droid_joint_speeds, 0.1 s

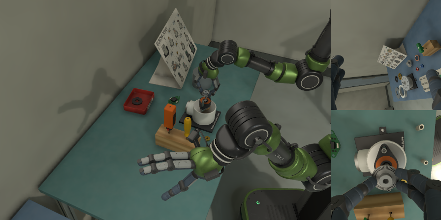R joints 5 1 110 -13 -74 -160, 522 -280 1007, -1 1 -100, -90 43 1, 29, tips 0 -23 145, 12 23 147, -12 23 147. L joints 15 30 111 0 -109 0, 717 391 1312, 92 24 -32, -30 -8 -95, 126, tips 0 75 145, 12 -74 147, -12 -74 147. Torso joints 777. Base. Camera 696 751 1888, 1 -72 -70, -100 -1 0

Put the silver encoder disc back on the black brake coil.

[0.00, -0.01, -0.03, 0.00, 0.04, 0.01, 0.89, 0.000, 0.000, 0.000, 0.000, 0.000, 0.000, 0.000, 0.000, 0.000, 0.00, 0.00, 0.01, 0.00, 0.00, 0.00, 0.00, 0.000, 0.000, 0.000, 0.000, 0.000, 0.000, 0.000, 0.000, 0.000, 0.000, 0.000, 0.000, 0.00]
